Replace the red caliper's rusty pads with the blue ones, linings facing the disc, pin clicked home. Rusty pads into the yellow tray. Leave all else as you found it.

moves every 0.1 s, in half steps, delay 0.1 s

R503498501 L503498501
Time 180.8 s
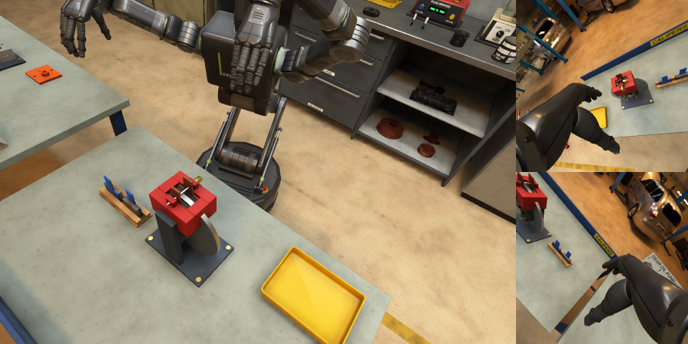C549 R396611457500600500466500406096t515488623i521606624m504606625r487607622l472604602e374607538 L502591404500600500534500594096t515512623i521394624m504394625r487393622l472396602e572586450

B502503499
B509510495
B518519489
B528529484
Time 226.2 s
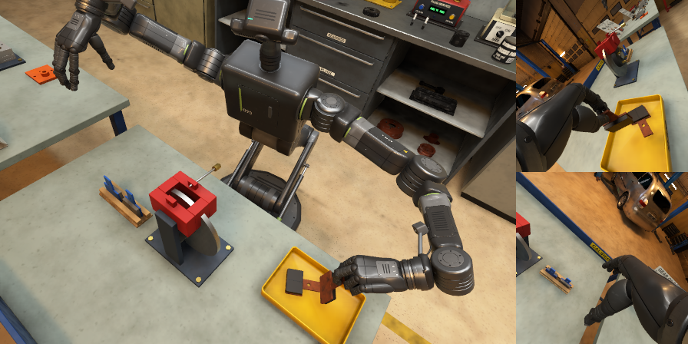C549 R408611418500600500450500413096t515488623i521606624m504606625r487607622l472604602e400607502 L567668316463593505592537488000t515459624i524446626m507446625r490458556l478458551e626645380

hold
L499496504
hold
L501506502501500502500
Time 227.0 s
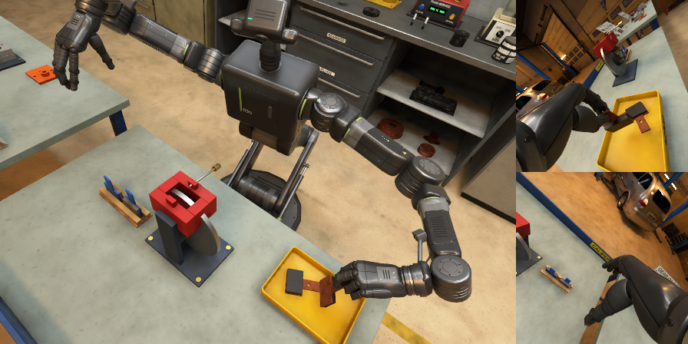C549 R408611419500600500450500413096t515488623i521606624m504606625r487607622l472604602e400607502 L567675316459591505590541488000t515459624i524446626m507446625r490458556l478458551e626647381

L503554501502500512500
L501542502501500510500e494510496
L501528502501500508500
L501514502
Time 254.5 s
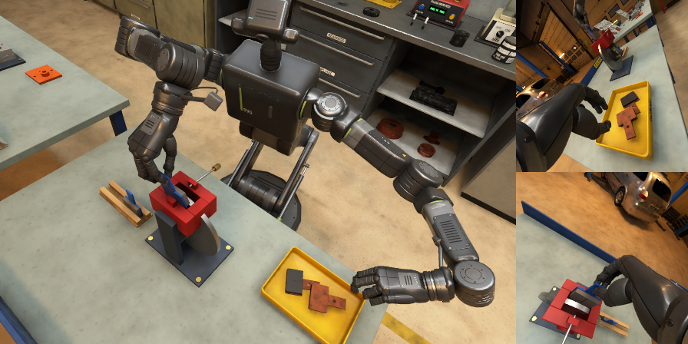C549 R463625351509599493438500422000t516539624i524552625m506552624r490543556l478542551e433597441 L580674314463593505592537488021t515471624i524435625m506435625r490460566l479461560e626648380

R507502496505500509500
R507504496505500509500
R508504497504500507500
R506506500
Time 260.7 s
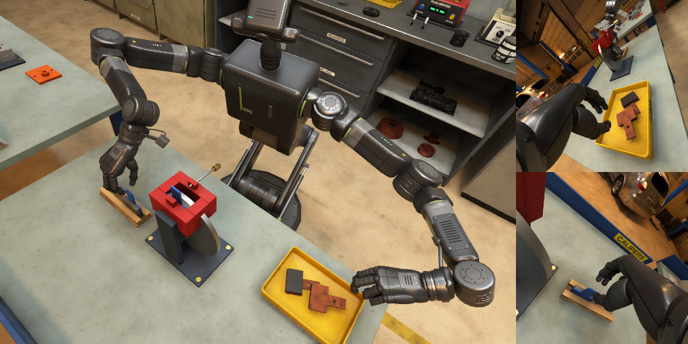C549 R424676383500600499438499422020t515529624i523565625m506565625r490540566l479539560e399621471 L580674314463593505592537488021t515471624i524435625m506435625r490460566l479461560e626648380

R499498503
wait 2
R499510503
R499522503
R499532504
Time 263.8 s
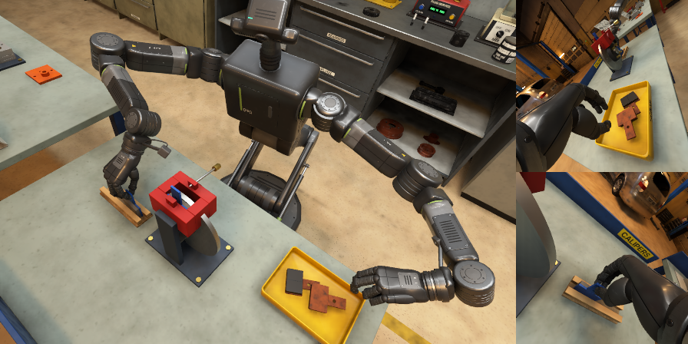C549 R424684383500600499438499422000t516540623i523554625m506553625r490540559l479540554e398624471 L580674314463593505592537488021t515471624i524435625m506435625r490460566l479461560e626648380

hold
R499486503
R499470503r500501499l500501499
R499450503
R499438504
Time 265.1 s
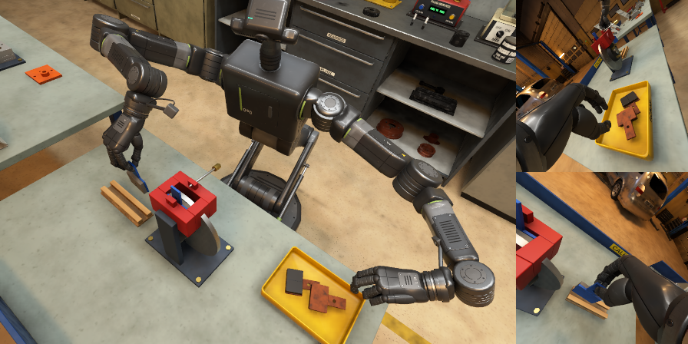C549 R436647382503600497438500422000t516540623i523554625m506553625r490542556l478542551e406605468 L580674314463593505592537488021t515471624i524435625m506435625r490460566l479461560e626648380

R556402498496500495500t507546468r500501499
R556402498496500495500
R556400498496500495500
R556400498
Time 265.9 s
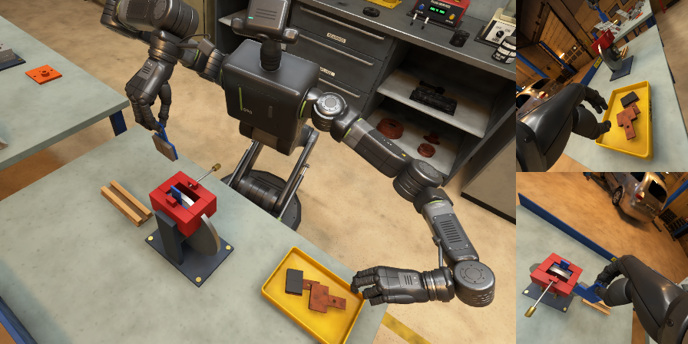C549 R459610379509599493438500421000t516540623i523554625m506553625r490543556l478542551e424588459 L580674314463593505592537488021t515471624i524435625m506435625r490460566l479461560e626648380

R542490418496500493500
R531522416496500495500
R518540435494500496500
R511548463
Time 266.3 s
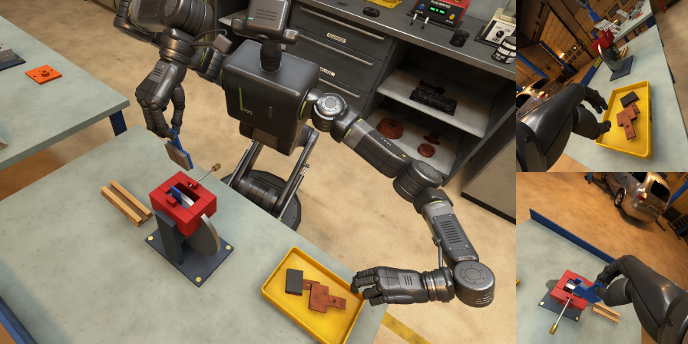C549 R467610363513599491438500421000t516540623i523554625m506553625r490543556l478542551e433589448 L580674314463593505592537488021t515471624i524435625m506435625r490460566l479461560e626648380

R504542486
R502530499
R499518503
R499508503
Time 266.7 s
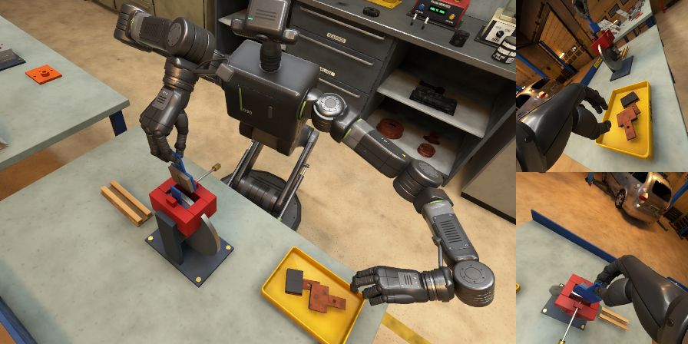C549 R468618359513598489438500421000t516540623i523554625m506553625r490543556l478542551e431592446 L580674314463593505592537488021t515471624i524435625m506435625r490460566l479461560e626648380

hold
hold
hold
hold
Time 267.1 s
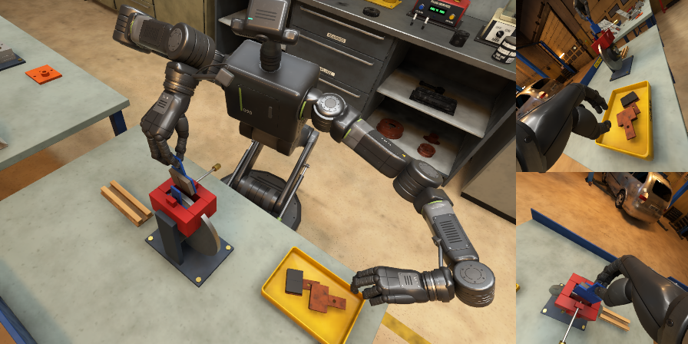C549 R468619359513598489438500421000t516540623i523554625m506553625r490543556l478542551e431592446 L580674314463593505592537488021t515471624i524435625m506435625r490460566l479461560e626648380

hold
R499496504
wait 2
R499498504
R499502504500498500500
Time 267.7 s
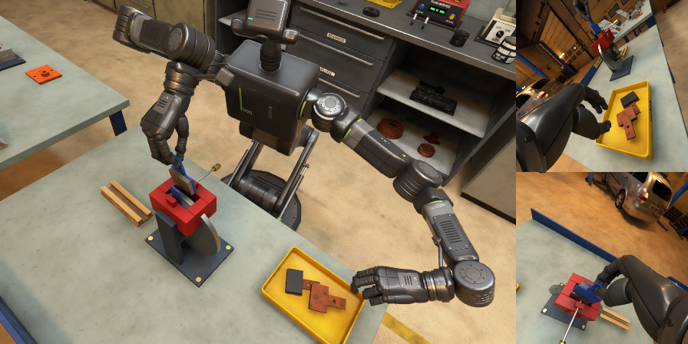C549 R468619359513598489438500421000t516540623i523554625m506553625r490543556l478542551e431592446 L580674314463593505592537488021t515471624i524435625m506435625r490460566l479461560e626648380

R499508504498496501500
R499510504497496499500
R499510504497496499500
R501508504500496500500
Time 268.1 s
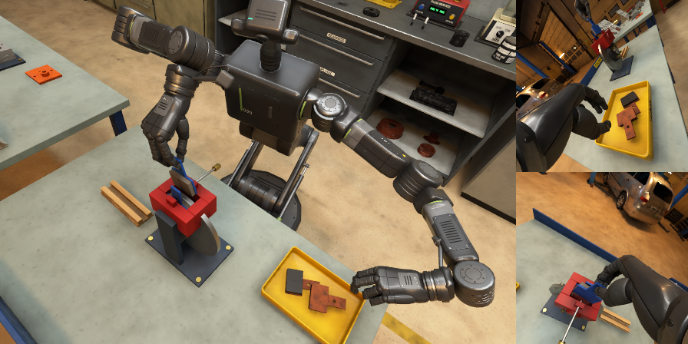C549 R469621359514598488440499420000t516540623i523554625m506553625r490543556l478542551e429594447 L580674314463593505592537488021t515471624i524435625m506435625r490460566l479461560e626648380

R501508504500496500500
R502508506500496500500
R500508506498496501500
R499504509
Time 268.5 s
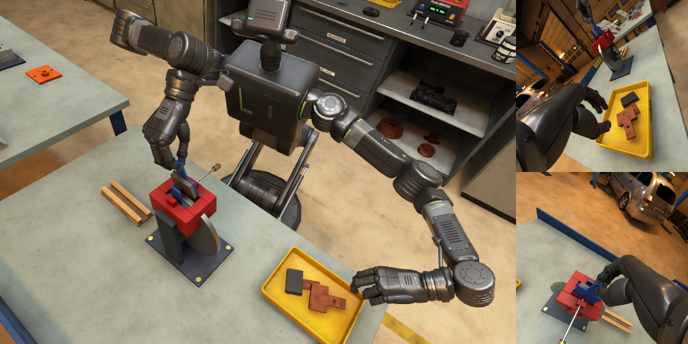C549 R469623360514598489442499418000t516540623i523554625m506553625r490543556l478542551e428595447 L580674314463593505592537488021t515471624i524435625m506435625r490460566l479461560e626648380

R497502511
R498500513500498500500
R500498513503498501500
R503498509503500503500
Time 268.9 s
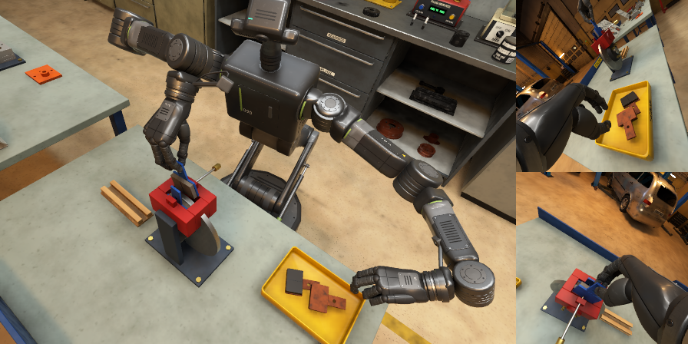C549 R469624361514598489443498418000t516540623i523554625m506553625r490543556l478542551e427595448 L580674314463593505592537488021t515471624i524435625m506435625r490460566l479461560e626648380

R508498504504500507500
R508500499508500510500
R509500497508500510500
R509500497507500508500t506545469i494473485m497474482
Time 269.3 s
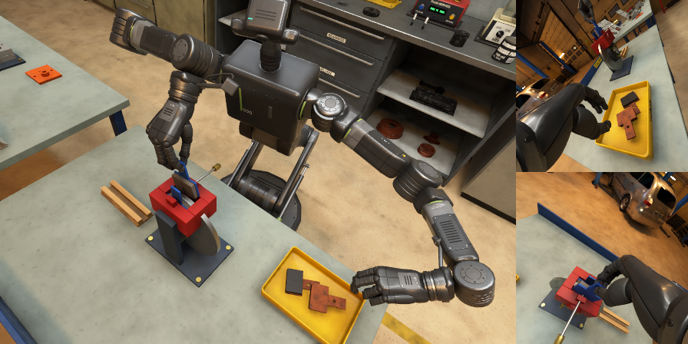C549 R470625361509599493443499418000t516540623i523554625m506553625r490543556l478542551e430594446 L580674314463593505592537488021t515471624i524435625m506435625r490460566l479461560e626648380

R509500497507500508500
R508500497507500508500
R509502497507500508500
R506506498504500507500
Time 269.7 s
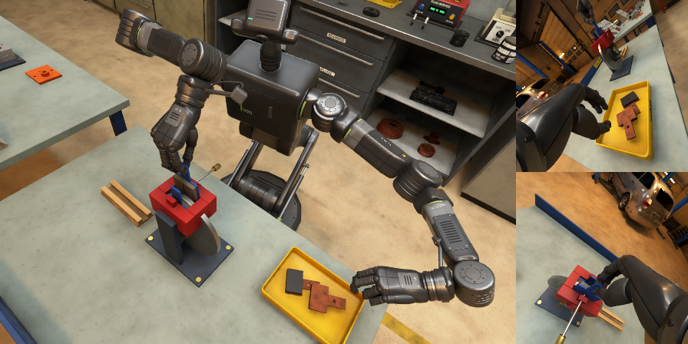C549 R472626360503600497443499418000t516540623i523554625m507553625r490543556l478542551e435593443 L580674314463593505592537488021t515471624i524435625m506435625r490460566l479461560e626648380

R503508497503500503500
hold
hold
R501496504500500500500
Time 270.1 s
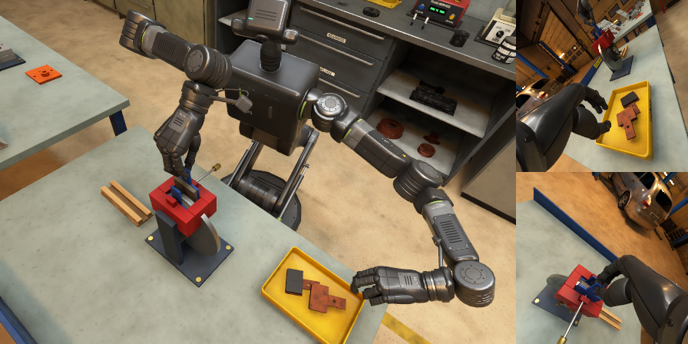C549 R472628359501600499443500418000t516540623i523553625m507553625r490543556l478542551e436593442 L580674314463593505592537488021t515471624i524435625m506435625r490460566l479461560e626648380

hold
hold
R499510504
R499524504
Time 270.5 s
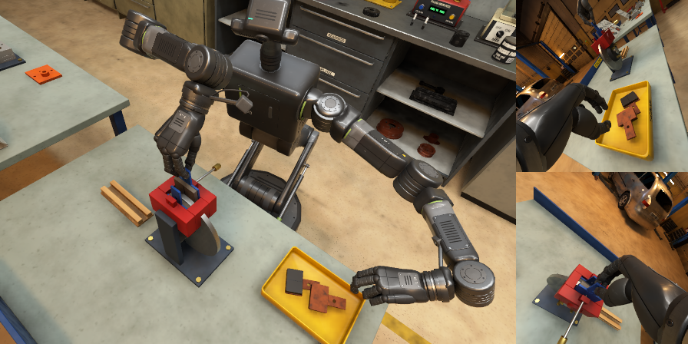C549 R472628359500600499443500418000t516540623i523553625m507553625r490543556l478542551e436593442 L580674314463593505592537488021t515471624i524435625m506435625r490460566l479461560e626648380

R500536506
R502534506
R502530506
R502524506
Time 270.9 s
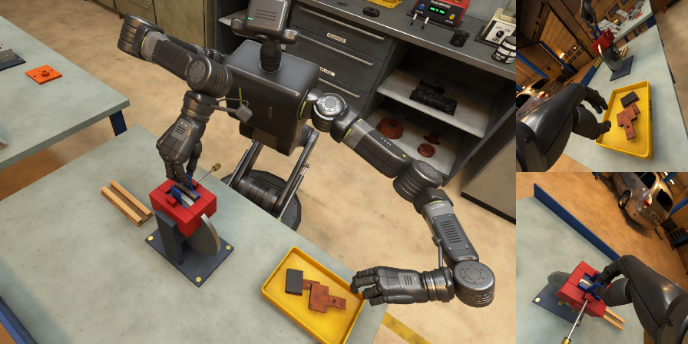C549 R473635359500600499443500418000t516540623i523553625m507553625r490543556l478542551e434596441 L580674314463593505592537488021t515471624i524435625m506435625r490460566l479461560e626648380

hold
R499502504
hold
hold
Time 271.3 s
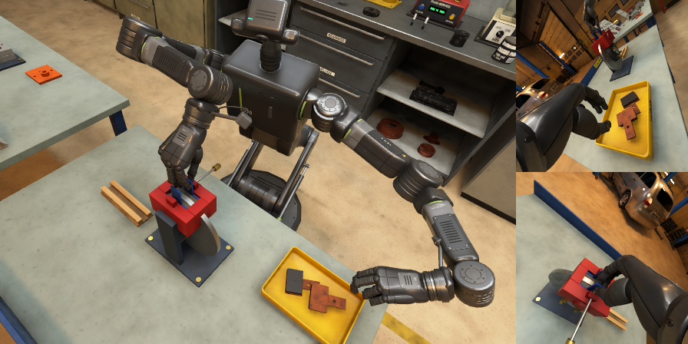C549 R473638360500600499443500418000t516540623i523553625m507553625r490543556l478542551e434597441 L580674314463593505592537488021t515471624i524435625m506435625r490460566l479461560e626648380

Rt502526488i497486494m498486492
Rt500501500i500499500m500499500
Rt500499500i500501500m499501500
Rt500499499i500502500m499502500
Rt500500499i500502499m499502499
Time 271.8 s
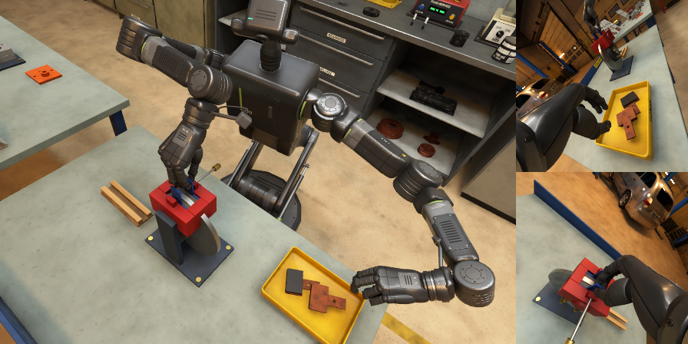C549 R473637360501600499443500418002t516537624i523555626m507554626r490543556l478542551e434597441 L580674314463593505592537488021t515471624i524435625m506435625r490460566l479461560e626648380

Rt500499499i500503499m500503499
Rt500495500i500506500m499507500r500499504l501498502
Rt499495501r500499503l500499503
Rr500498507l501498506
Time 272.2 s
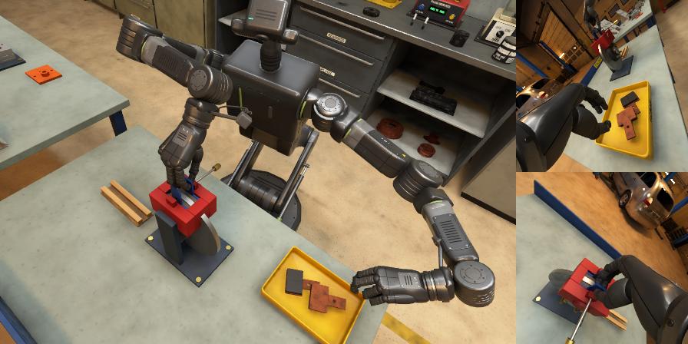C549 R473637360501600499443500418010t516534623i523559625m507559625r490542557l478541552e434597441 L580674314463593505592537488021t515471624i524435625m506435625r490460566l479461560e626648380

R499500503r500499504l500499503
Rl501498504
Rt500501500m500503501r500500502l501499503
Rr500500502
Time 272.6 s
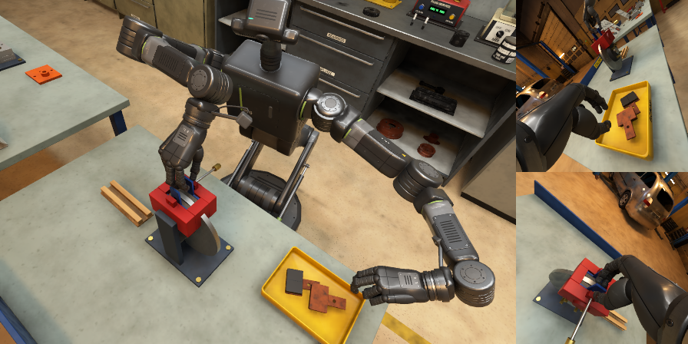C549 R473637360501600499443500418014t515531625i523562625m506560625r490541562l478539557e434597441 L580674314463593505592537488021t515471624i524435625m506435625r490460566l479461560e626648380

Rr500500502
Rr500500502l500500501
R499496503m500504501 L496494506
R499482503 L484488516497502499500
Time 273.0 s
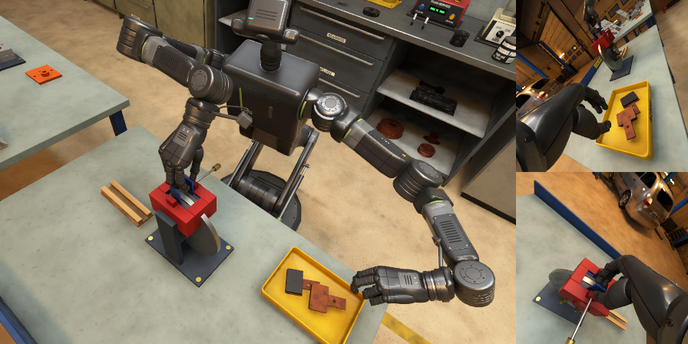C549 R473637360500600499443500418013t515532624i523562625m506560625r490541565l479539559e434597441 L580674314463593505592537488021t515471624i524435625m506435625r490460566l479461560e626648380

R499462503 L468478530495506497500
R497442505m500504501 L449468549491508497500
R496432512m500499500 L434458562488510496500
R480436534 L427454571487510494500
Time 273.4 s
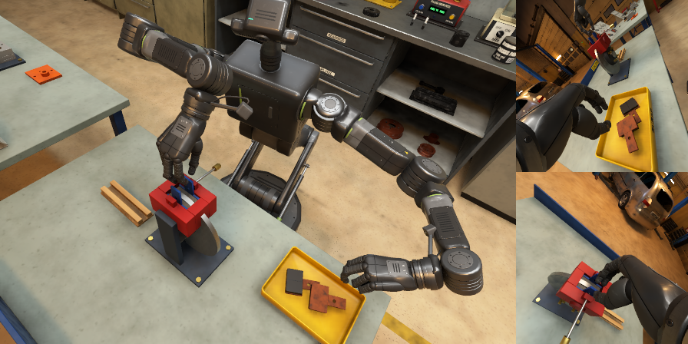C549 R472628360501600499443500418015t515532624i523562625m506564626r490541565l479539559e435593442 L571669322466594502592534481021t515471624i524435625m506435625r490460566l479461560e631646385

R463444559e472472547 L421452573487512494500
R447454577m500499500 L419454573488512496500
R444462584 L419452573488512496500
R442468587 L421454573488512496500
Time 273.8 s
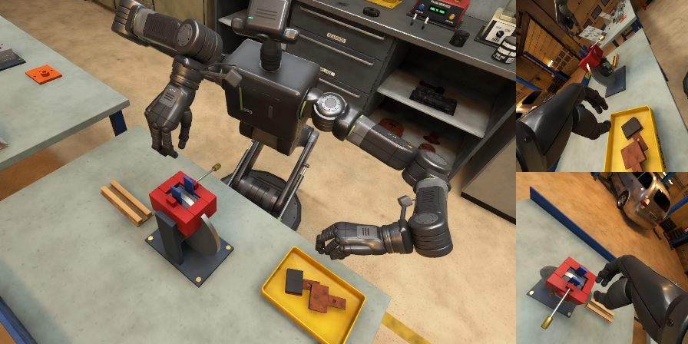C549 R464619373501600499443499418014t515532624i523562625m506562626r490541565l479539559e427589453 L555660336470595496592528471021t515471624i524435625m506435625r490460566l479461560e633644387

R444468584 L421452573488514496500
R448468578 L421452573488512496500e477496476
R456472570 L421452573487512494500e471494470
R464478556 L421454573487512494500
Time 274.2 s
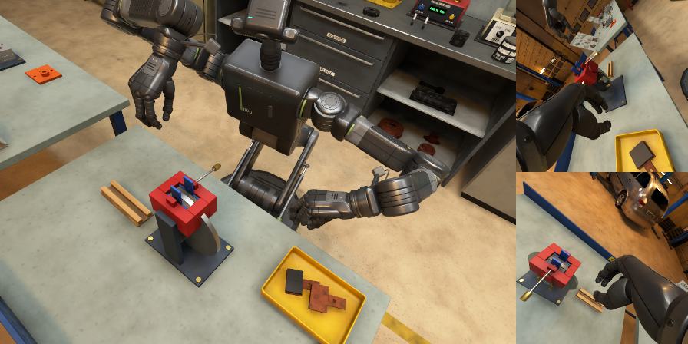C549 R454613388501600499443499418014t515532624i523562625m506562626r490541565l479539559e418589467 L540651349473596490590521462021t515471624i524435625m506435625r490460566l479461560e628643383

R473486540 L421454573487514494500
R486492521 L420454571488512496500
L420454571488512496500
L421454573488512496500e425474451
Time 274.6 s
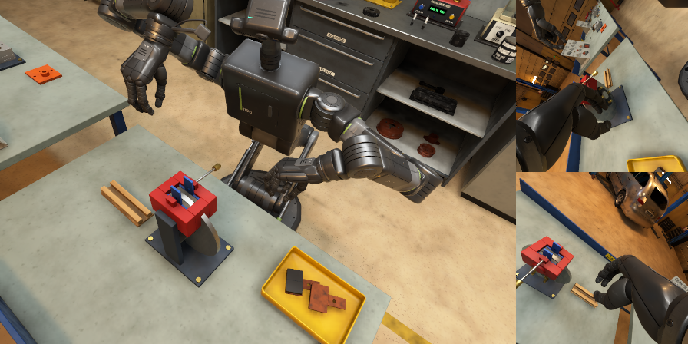C549 R450611393501600499443500418014t515532624i523562625m506562626r490541565l479539559e415590471 L524643363476596484587514452021t515471624i524435625m506435625r490460566l479461560e617642373

L422454575487512494500
L422452575487512494500
L420454575488514496500
R499498503 L422464570488512496500
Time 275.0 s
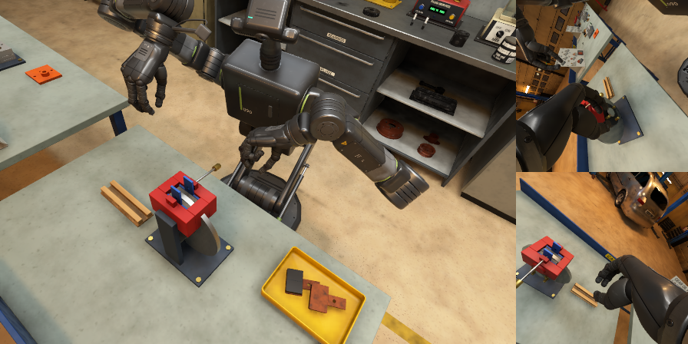C549 R450611393501600499443500418014t515532624i523562625m506562626r490541565l479539559e415590471 L509634377479595478583506444021t515471624i524435625m506435625r490460566l479461560e598634364

L427480566488512496500e413458480
L449508549491508497500
L472530530
L491536511498502501500
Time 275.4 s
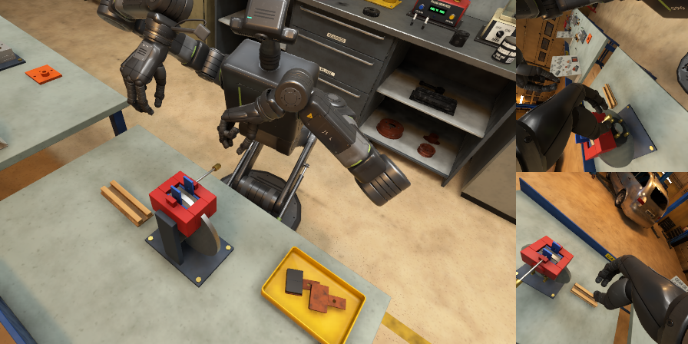C549 R450611393501600499443500418014t515532624i523562625m506562626r490541565l479539559e415590471 L497634387480594473580500440021t515471624i524435625m506435625r490460566l479461560e586629361

L499526504
L501514502
L501506502
L501502502
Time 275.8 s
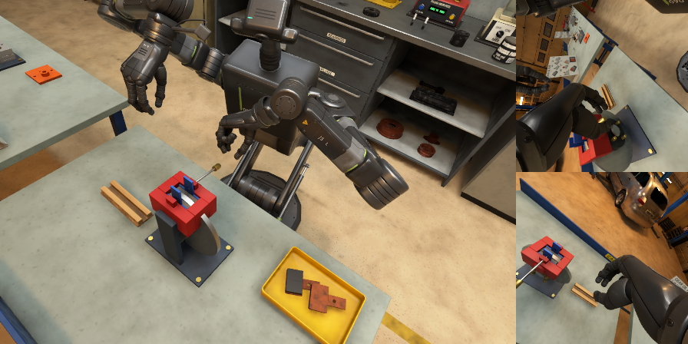C549 R450611393501600499443500418014t515532624i523562625m506562626r490541565l479539559e415590471 L497638387479594473579500439021t515471624i524435625m506435625r490460566l479461560e586631361

hold
hold
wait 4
R503498501
hold
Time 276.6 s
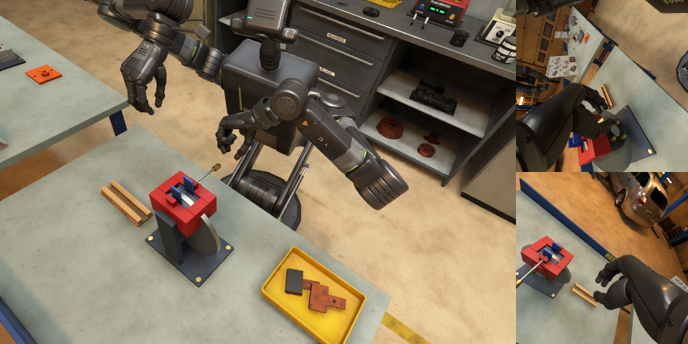C549 R450611393501600499443500418014t515532624i523562625m506562626r490541565l479539559e415590471 L497639387479594473579500439021t515471624i524435625m506435625r490460566l479461560e587632361

hold
hold
L499512498
L500526494
L501534489
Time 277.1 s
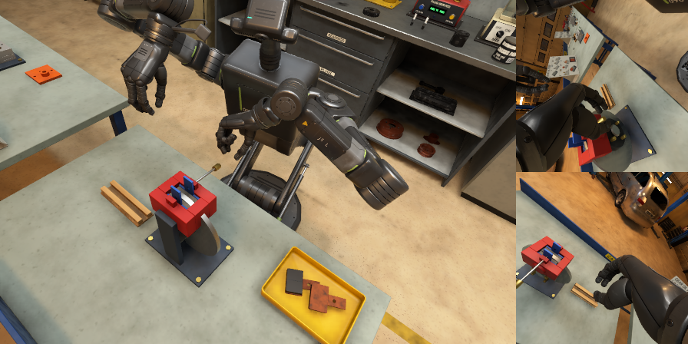C549 R450611393501600499443500418014t515532624i523562625m506562626r490541565l479539559e415590471 L497640387479594473579500439021t515471624i524435625m506435625r490460566l479461560e587633361

L500530487
L496520487
L491510486
R499498503 L489500485
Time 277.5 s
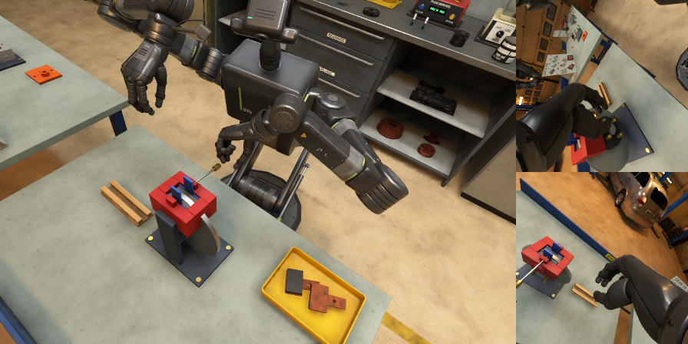C549 R450611393501600499443500418014t515532624i523562625m506562626r490541565l479539559e415590471 L497646384479594473579500439021t515471624i524435625m506435625r490460566l479461560e588636361

L486498484
L485494482
L485494482
L489492487
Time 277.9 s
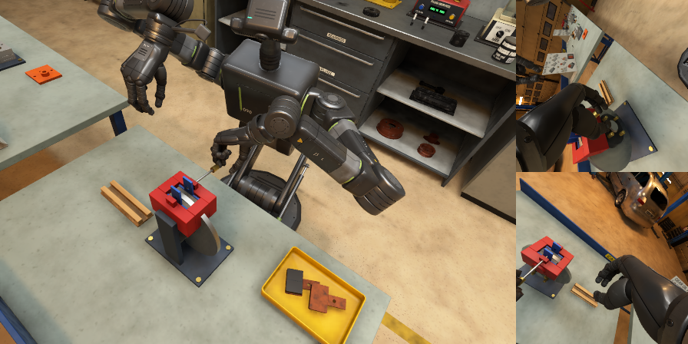C549 R450611393501600499443500418014t515532624i523562625m506562626r490541565l479539559e415590471 L494646380479594473579500439021t515471624i524435625m506435625r490460566l479461560e586637360

L492490490
L493488492
L492488490
L491490486
